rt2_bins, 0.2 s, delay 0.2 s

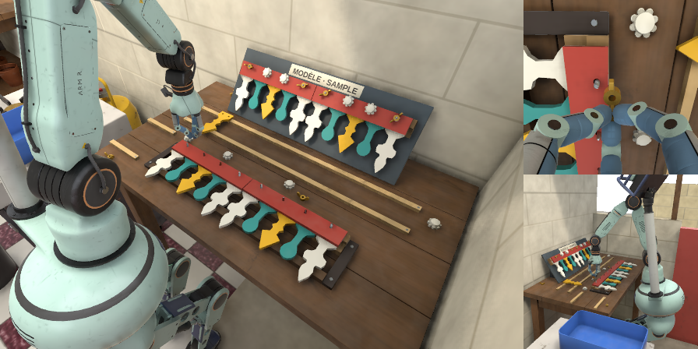R 325 96 87, -1 1 -100, 86 -50 -1, 0, tips 0 -7 146, 8 6 146, -6 4 146. Base. Camera -144 -540 676, 55 43 -71, 60 -80 -2

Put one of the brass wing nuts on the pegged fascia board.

0 120 127 124 127 128 128 255 128 128 128 128 128 128 128 128 128 128 128 128
